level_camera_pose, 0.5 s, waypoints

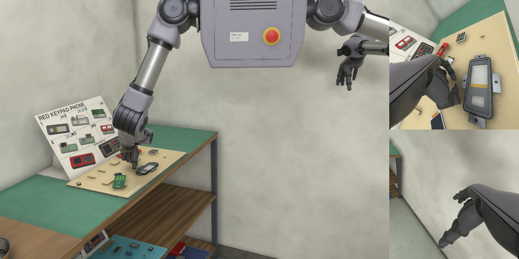R 631 303 1554, 0 100 0, 6 0 100, 96, tips 15 -12 123, 26 105 124, 5 106 125, -16 106 122, -40 102 103. L -275 634 1489, 0 100 -1, 19 -1 -98, 7, tips 15 -31 109, 22 -62 109, 5 -43 74, -11 -40 66, -27 -38 59. Base. Camera 648, -1 30 95, 100 2 0
R658576639500600500506500600096t500500500i500500500m500500500r500500500l500500500 L431659622500600499519499402007t500500500i500500500m500500500r500500500l500500500 B500500500

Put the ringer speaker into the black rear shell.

R658576638 L416655611501600500571499430007
